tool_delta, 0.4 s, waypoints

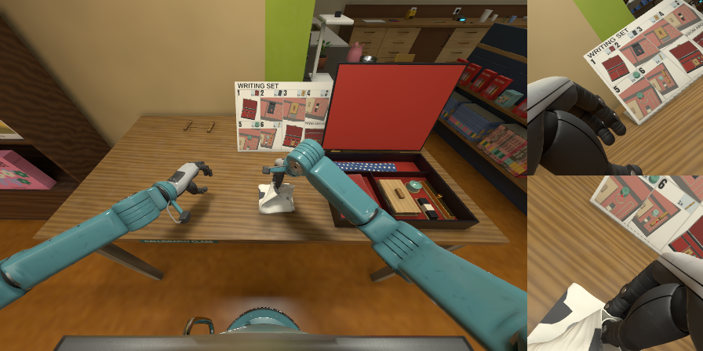R 45 484 383, -17 98 -13, -5 13 99, 0, tips 15 38 126, 22 51 126, 4 49 126. L -189 445 367, 27 85 45, -16 50 -85, 35, tips 15 -22 124, 21 -71 126, 4 -72 125. Base. Head 0 49. Camera 1363, 0 75 66, 100 0 0

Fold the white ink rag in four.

R497518515513500502500t500510497i498493498m501496498 L500500500500500500501t500500500i500500500m500499500
